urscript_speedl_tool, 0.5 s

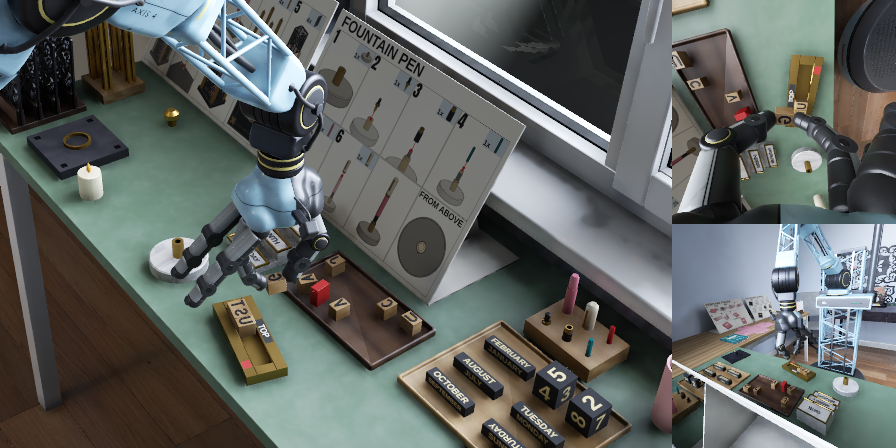R -40 995 1163, -2 100 -2, -92 -3 -40, 21, tips 0 -23 175, 30 125 156, 0 22 179, -30 125 156. Camera 1113, 3 62 79, 100 -4 0

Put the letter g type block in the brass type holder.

speedl(in_tool([0.014, 0.058, 0.093, 0.00, 0.00, -0.05]), a=5)
rq_move(244)
set_thumb([0.000, 0.000, 0.000])
set_index([0.000, 0.000, 0.000])
set_middle([0.000, 0.000, 0.000])
set_ring([0.000, 0.000, 0.000])
